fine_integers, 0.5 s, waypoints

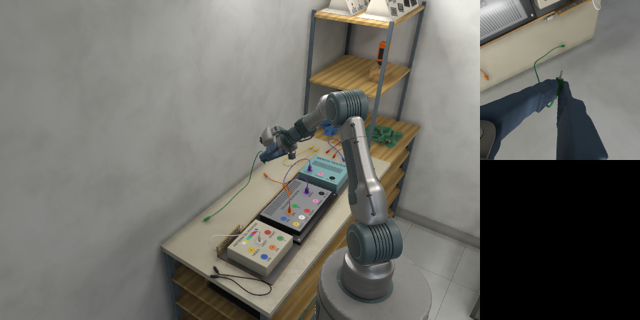R 489 -503 363, 70 1 -72, 59 56 58, 5. Base. Camera 146 935 1325, 25 -80 -55, -96 -29 -2
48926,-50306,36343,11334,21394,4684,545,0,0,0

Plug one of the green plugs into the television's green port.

41276,-54350,31416,6611,20891,3313,0,3,1,0
